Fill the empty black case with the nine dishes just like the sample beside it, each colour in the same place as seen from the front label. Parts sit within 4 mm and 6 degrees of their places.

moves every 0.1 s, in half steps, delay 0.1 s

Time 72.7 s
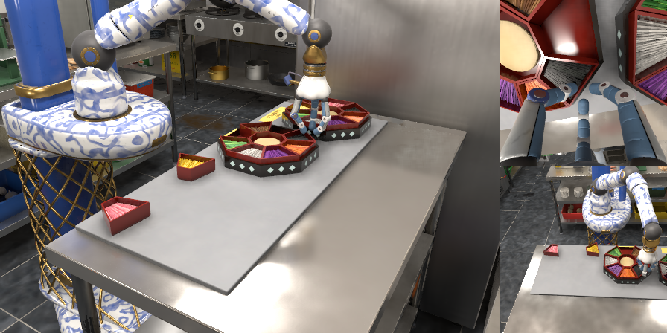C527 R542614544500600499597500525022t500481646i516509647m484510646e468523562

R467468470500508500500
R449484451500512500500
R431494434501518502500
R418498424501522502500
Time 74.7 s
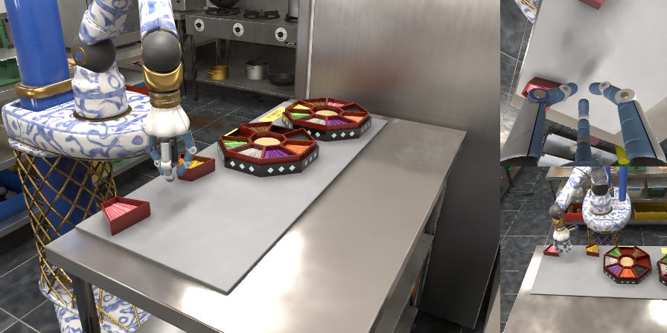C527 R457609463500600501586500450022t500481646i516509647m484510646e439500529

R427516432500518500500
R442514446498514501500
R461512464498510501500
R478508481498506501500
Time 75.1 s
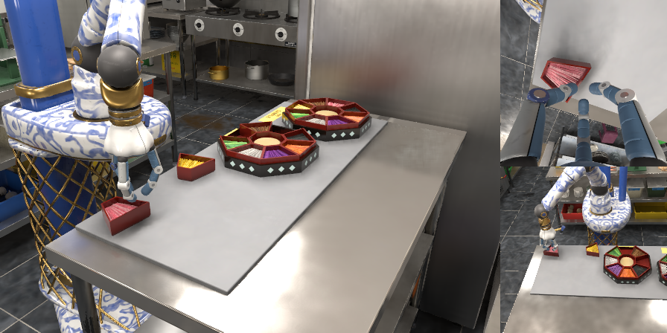C527 R443612449500600501579500439022t500481646i516509647m483510646e437505517

R491504492
hold
hold
hold
R500508500
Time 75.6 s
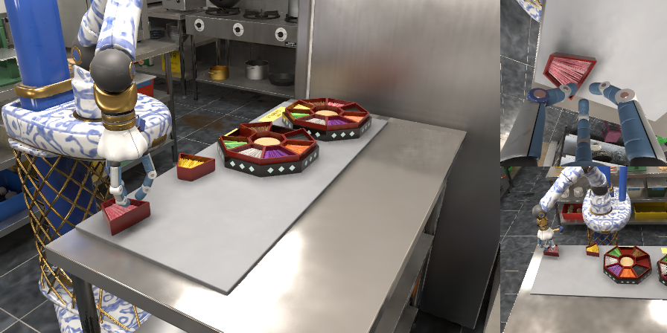C527 R441613447500600500578500438022t500481646i516509647m483510646e437506515

R500520500
R500530500
R498536501t500502500i497498500m502499500
R500530503t500504500i495497500m503498500
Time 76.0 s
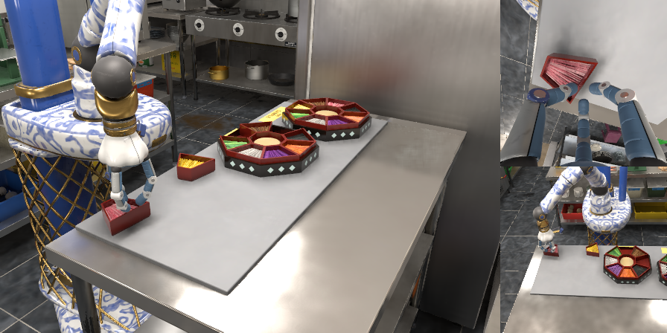C527 R441617447500600500578500438022t500481646i516509647m483510646e438508514

R501520502t500504500m503498500
R500510500t500504500i495497499m504498500
Rt500504500i495497499m504498500
Rt500504500i495497500m504498500
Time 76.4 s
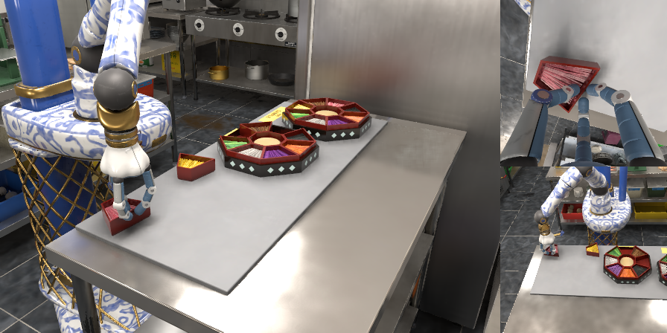C527 R441622448500600500578500438013t500485646i511506647m487508646e439510512

Rt500504500m504498500
Rt500499500i496498500m504498500
Rt500499500i496497499m504498500
Ri499499499m504497500
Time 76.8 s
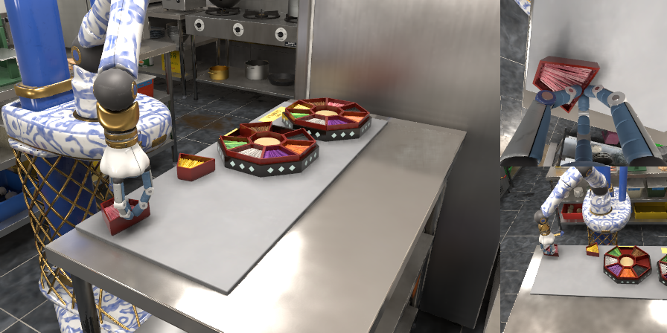C527 R441622448500600500578500438005t500488647i507505647m491506647e439510512

Rm504497500
Rt500507497i491495495m508496495
Rt500519490i476486483m521488483
Rt500528481i465480467m532482468
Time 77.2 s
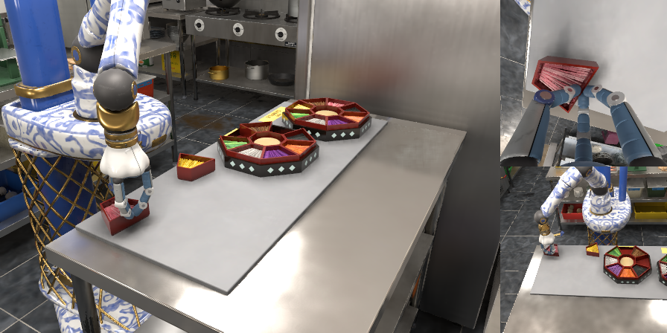C527 R441622448500600500578500438003t500487647i507504647m494504647e439510512

Rt500529479i464480463m534481465
Rt500529479
hold
R500496500
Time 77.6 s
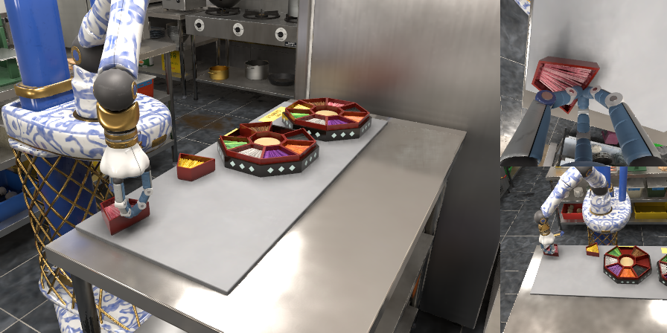C527 R441622448500600500578500438000t500490645i504503646m495503645e439510512

R500480500
R500462500
R500442500
R502430503e490474530
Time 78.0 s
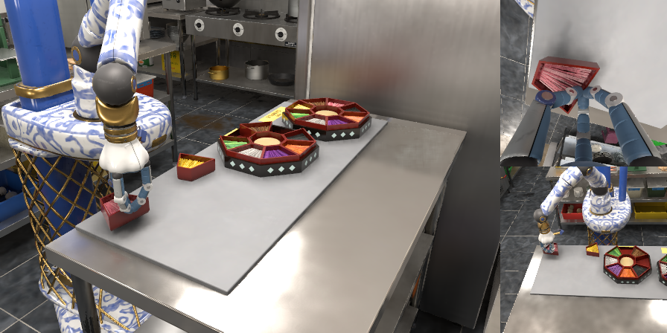C527 R441618447500600500578500438000t500490645i504503646m495503645e438508513

R511436514500494500500e494474535
R523452530502488499500
R537474550502478499500
R553490568501470502500
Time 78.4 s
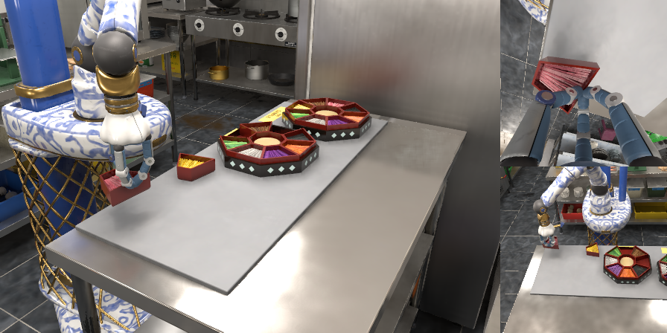C527 R444605451500600500581500441000t500490645i504503646m495503645e435502521

R565498584501464502500
R572500593500462500500
R575500597500460500500
R575498597501458502500
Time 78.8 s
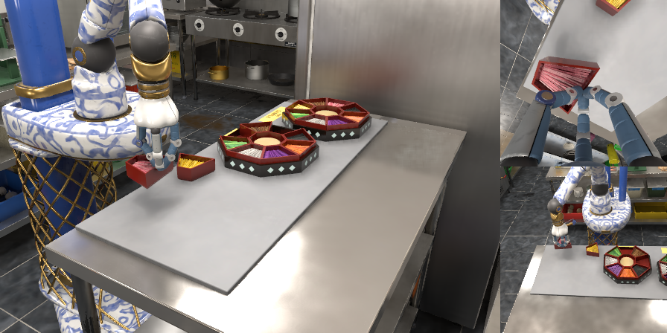C527 R457604468500600500593500463000t500490645i504503646m495503645e434496532

R575498597501458502500
R573498598503458500500e503492545
R575498597502460499500
R576500598502460499500
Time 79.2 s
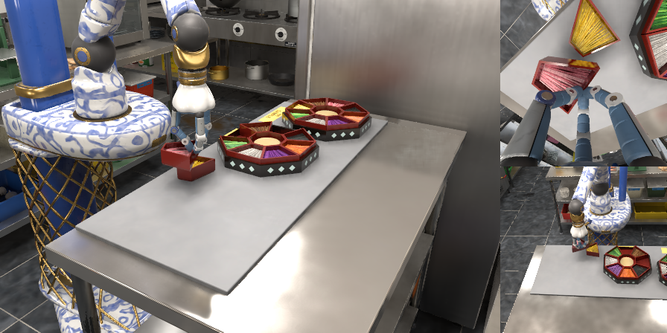C527 R472604489499600500600501494000t500490645i504503646m495503645e434493542

R575500597500458500500
R575498597500458500500
R575498597503460500500
R575498597503460500500
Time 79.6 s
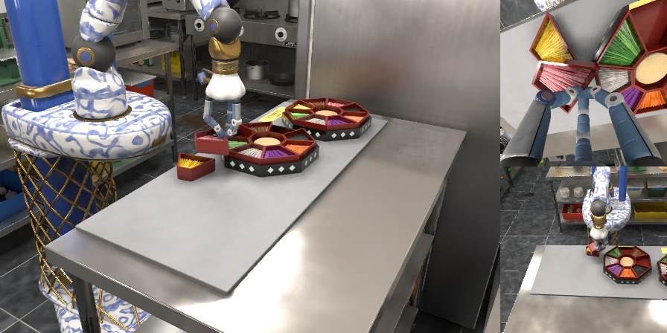C527 R488604510499600499597501524000t500490645i504503646m495503645e436493550

R575500597500458500500
R573500598500458500500e531516534
R573500598502460499500e534520535
R575502597502460499500
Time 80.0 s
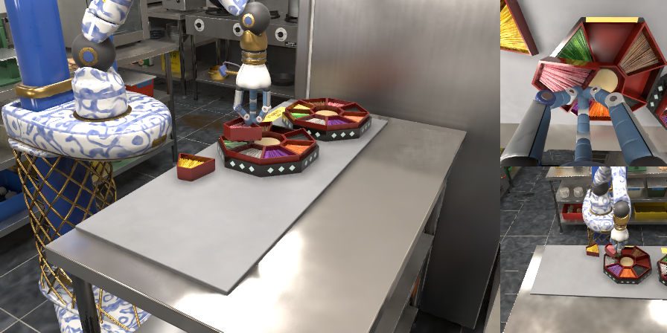C527 R504604531498600499585502553000t500490645i504503646m495503645e442496556

R573506595500458500500
R572510593500460500500
R562514583502466499500
R552514566502472499500
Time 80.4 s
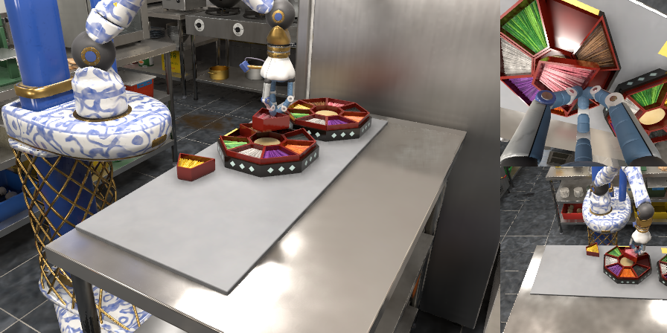C527 R520605552498600499565502576000t500490645i504503646m495503645e450503563

R536512545500480497500
R520508527500488497500
R508502511
R502500503500498500500
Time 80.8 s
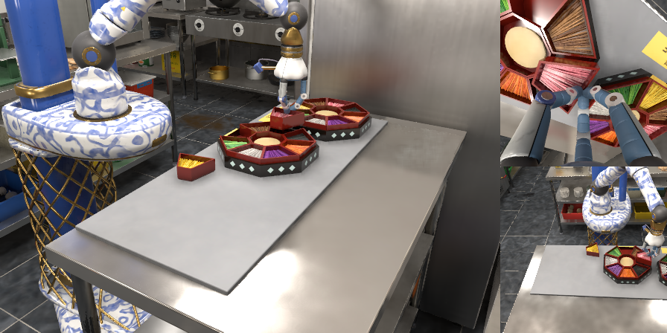C527 R528608563499600499552502585000t500490645i504503646m495503645e456508566

hold
hold
hold
R498502497502500499500
